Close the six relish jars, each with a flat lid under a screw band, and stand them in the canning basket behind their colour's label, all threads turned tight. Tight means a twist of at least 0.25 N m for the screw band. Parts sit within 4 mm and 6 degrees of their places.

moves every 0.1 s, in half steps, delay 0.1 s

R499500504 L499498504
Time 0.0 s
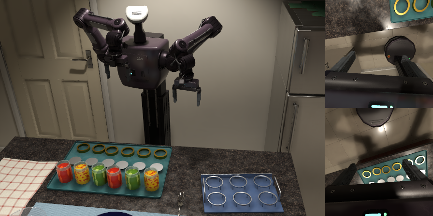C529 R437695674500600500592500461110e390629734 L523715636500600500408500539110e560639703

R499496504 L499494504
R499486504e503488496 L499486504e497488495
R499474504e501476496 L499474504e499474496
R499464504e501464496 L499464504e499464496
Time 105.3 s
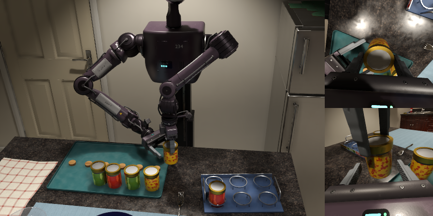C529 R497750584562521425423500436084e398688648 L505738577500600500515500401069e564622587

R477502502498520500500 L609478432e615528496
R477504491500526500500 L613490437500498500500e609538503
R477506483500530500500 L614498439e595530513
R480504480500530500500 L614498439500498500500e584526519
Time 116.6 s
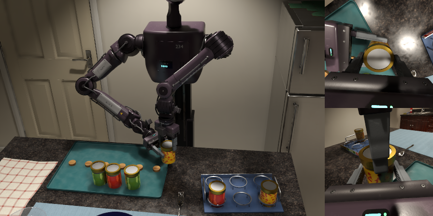C529 R500750582562521425423500436064e398694658 L498742584500600500562500421069e554623588

L503500505500586500500
L504500503500570500500e498502500
L502500502500548500500
R505498505500492500500 L504500503500532500500
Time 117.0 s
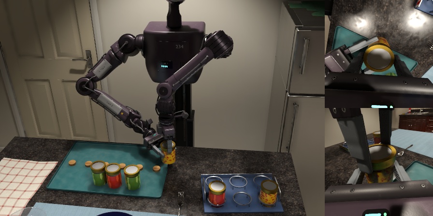C529 R500750582562521424422500437063e398695658 L498743585500600500511500401069e554623588

hold
L504500501500506500500
R502498502
hold
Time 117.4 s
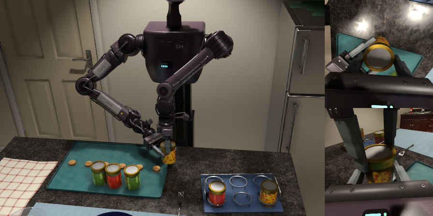C529 R500750582563521426424500435063e398694657 L498743584500600500501500400069e553622588

R502498502500500500522
hold
L504498503
hold
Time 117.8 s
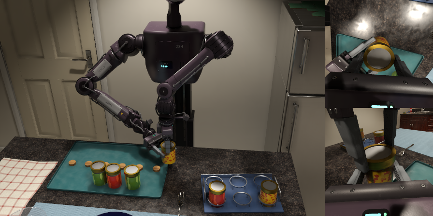C529 R500750582563522425424500435063e398694658 L498743584500600500501500400069e553622588

hold
hold
R499500506 L504494499
R485500524 L520482484e525496497
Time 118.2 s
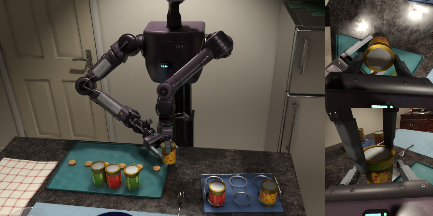C529 R500750582564521426424500435085e398694658 L498743584500600500500500400069e553622588

R467500542 L541470467e559500491
R443500560 L575464454e594506490
R420500566 L606466448e617510497
R402502542498500500500 L624478451e626520505
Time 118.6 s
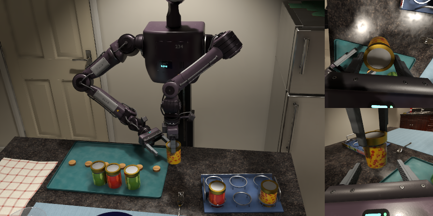C529 R492750590564522426424500435085e393689663 L506738578500600500500500400069e566622587

R392504511 L628490462e624530514
R384506491 L629498465e619534526
R381508482 L629500465e611542534
R382506480 L631498465e602540543
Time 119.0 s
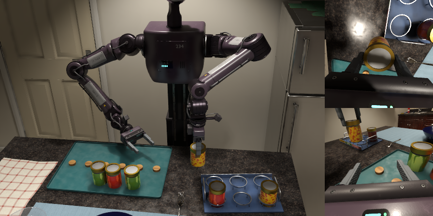C529 R465751594564521426424500435085e385674673 L538736567500600500500500400069e601630593

R383506481500500500493 L631498465e588532548
R383506481 L631498467
R383506481 L629498467e558518546
R383506483 L627498466e549526542
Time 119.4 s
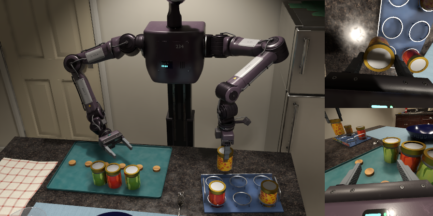C529 R439753589564521426424500435078e383669675 L567736559499600500500500400069e619636605

R386506479 L625498466500498498500e538520536
R400506468 L612498469e524508525
R421504456 L593496476e515502517
R450504455 L564496484e507502507
